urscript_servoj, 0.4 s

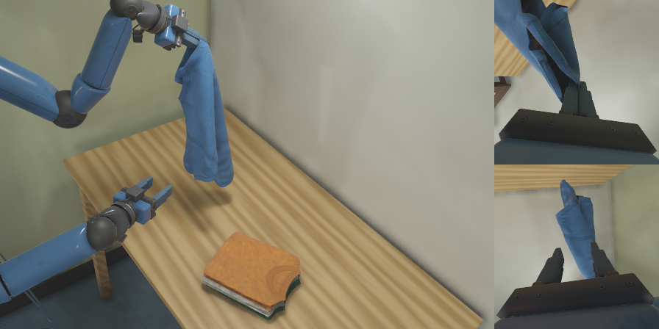R joints -9 -16 112 62 -30 -62, 515 -50 1107, 81 57 -14, -57 82 1, 50. L joints -13 44 110 -12 -101 -42, 701 117 1404, 81 2 -58, 42 67 61, 6. Torso joints 834. Base. Camera 222 -1012 2016, 38 67 -64, 89 -45 6
servoj([-0.1549, -0.2773, 1.9599, 1.0776, -0.5159, -1.0765]) # right
rq_move(118) # right
servoj([-0.2302, 0.7741, 1.9190, -0.2077, -1.7562, -0.7381]) # left
rq_move(238) # left
set_torso([0.834])
set_base([0.000, 0.000, 0.0000])

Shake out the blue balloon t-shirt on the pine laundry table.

servoj([-0.1552, -0.2773, 1.9608, 1.0752, -0.5164, -1.0742]) # right
servoj([-0.2238, 0.8374, 1.8170, -0.1954, -1.8298, -0.4757]) # left
rq_move(242) # left
